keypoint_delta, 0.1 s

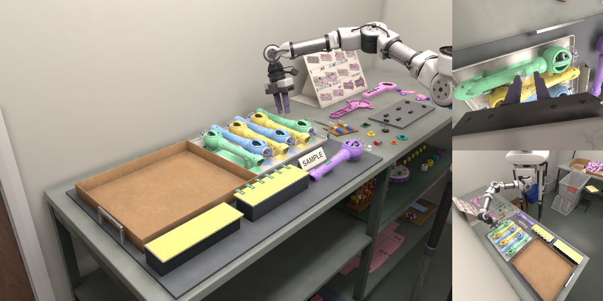R 223 566 1431, 22 95 -23, 64 -32 -70, 26. Base. Camera 663, 0 46 89, 100 0 0

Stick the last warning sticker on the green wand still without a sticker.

R514504485471502532473518530 B500500500
